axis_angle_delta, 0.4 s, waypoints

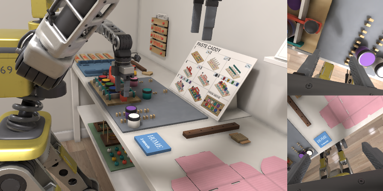R 420 -200 407, 0 0 -100, -19 -98 0, 110. L 293 210 95, 0 0 -100, 35 -94 0, 62. Base. Camera 131 -798 487, 23 90 -37, 97 -23 6

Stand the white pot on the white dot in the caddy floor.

right position: 0.0 0.0 0.0; rotation: 0.99 0.13 0.10 0.1
left position: 2.4 -15.2 -1.4; rotation: -0.03 0.02 1.00 10.7; gripper: 6.5
base: 0.0 0.0 0.0
